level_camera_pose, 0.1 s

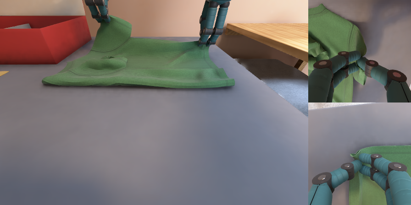R 137 94 397, -1 99 17, 0 17 -99, 0, tips 0 -4 142, 12 7 144, -12 6 144. L -139 42 438, -1 99 11, 0 -11 99, 0, tips 0 5 143, 12 -6 145, -12 -7 145. Base. Head 0 38. Camera 943, 0 62 79, 100 0 0
R534523349499599517500517401000t500500500i500500500m500500500 L465510359499599511500489599000t500500500i500500500m500500500 B500500500 E500500

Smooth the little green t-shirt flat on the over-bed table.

R534523348499598520500520402000t500514492i500487494m500488495 L465508356500599514500486599000t500484491i500513494m500512494 E499500
